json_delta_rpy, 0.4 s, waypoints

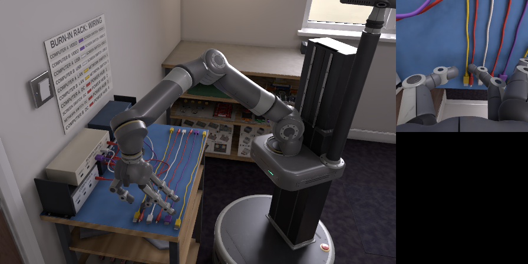R 687 97 26, 0 0 -100, -84 54 0, 20, tips 0 -20 158, 30 123 159, 0 23 178, -30 125 157. Base. Camera 811 856 756, -34 -78 -52, -92 38 3

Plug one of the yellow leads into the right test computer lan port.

{"arm": {"position": {"x": 22.0, "y": -13.6, "z": -0.6}, "rotation": {"roll": -0.1, "pitch": -0.1, "yaw": 0.0}, "thumb": {"thumb_x": 0.0, "thumb_y": -0.1, "thumb_z": -0.3}, "index": {"index_x": 0.0, "index_y": 3.1, "index_z": -3.1}, "middle": {"middle_x": 0.0, "middle_y": -0.2, "middle_z": 0.1}, "ring": {"ring_x": 0.0, "ring_y": -0.6, "ring_z": 0.2}}, "base": {"forward": 0.1, "left": 0.0, "turn_left": 0.0}}
